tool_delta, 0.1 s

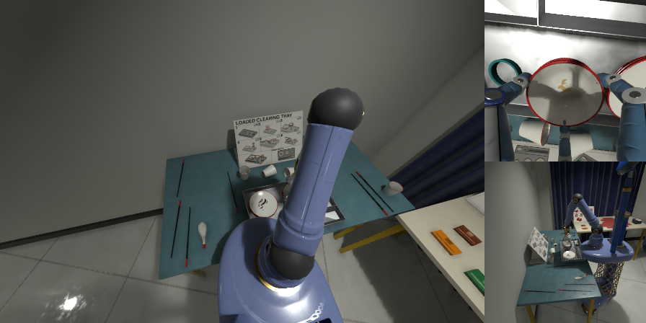R 261 737 390, 5 100 -1, -98 5 18, 103, tips 0 -63 147, 51 28 146, -50 28 147. Base. Camera 1600, 0 78 63, 100 0 0

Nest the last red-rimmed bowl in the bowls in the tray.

R500500500500500500501t500499500i501501500m499500500 B500500500
